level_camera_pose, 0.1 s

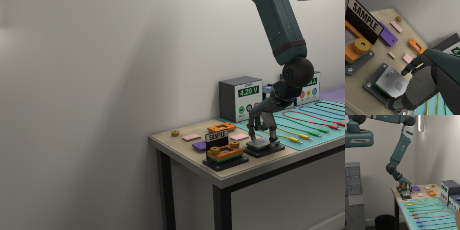R 229 399 1014, 1 100 -1, -52 1 85, 41, tips 16 7 125, 15 83 125, 6 43 68. Camera 430, -2 29 96, 100 8 0
R557600503501600499448501585041t500500500i500500500m500500500

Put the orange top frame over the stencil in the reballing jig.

R557600503501600500448501585042t499500500i500503500m500500504
